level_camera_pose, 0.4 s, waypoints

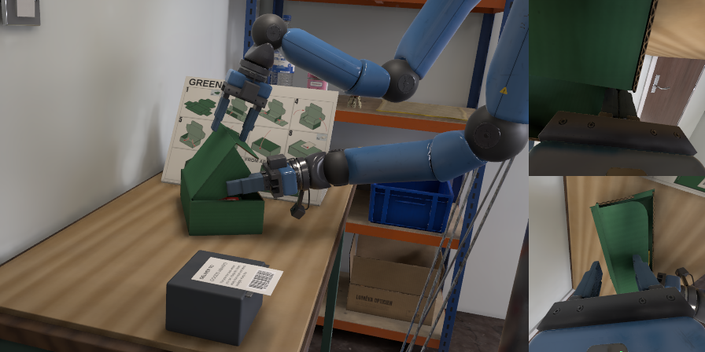R -59 233 1116, -32 95 -8, 92 33 21, 56. L -41 322 995, -96 19 -19, 19 -2 -98, 6. Base. Camera 437, 2 28 96, 100 -7 0
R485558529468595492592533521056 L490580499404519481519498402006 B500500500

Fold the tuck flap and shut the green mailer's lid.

R482563528486599497597514522046 L490580499404519481519498402001
